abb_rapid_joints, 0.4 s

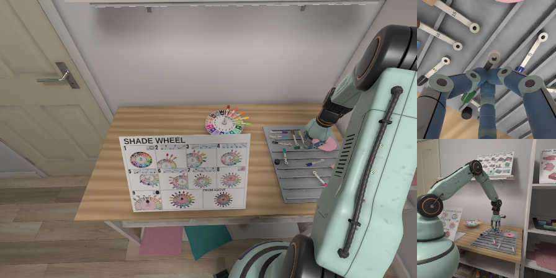R joints 45 43 97 6 36 140, 373 -381 73, 2 -1 -100, -99 17 -2, 0, tips 0 -7 146, 5 5 145, -4 5 146. Torso joints 314. Base. Camera 40 185 741, 59 -20 -78, -33 -95 0
MoveAbsJ [45.0,42.5,96.9,6.4,36.0,139.8], vmax, fine, tool0;
g_MoveTo 0.0;
Set_thumb [0.0,-7.1,145.9];
Set_index [5.4,4.6,145.3];
Set_middle [-4.5,4.5,145.9];
Set_torso [314.3];
Set_base [0.0,0.0,0.0];

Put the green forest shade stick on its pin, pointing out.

MoveAbsJ [36.7,40.6,94.6,4.8,40.8,111.5], vmax, fine, tool0;
g_MoveTo 32.5;
Set_thumb [0.0,18.5,128.0];
Set_index [-23.2,-13.5,118.2];
Set_middle [24.4,-13.6,117.8];
Set_base [-0.1,-0.1,0.0];
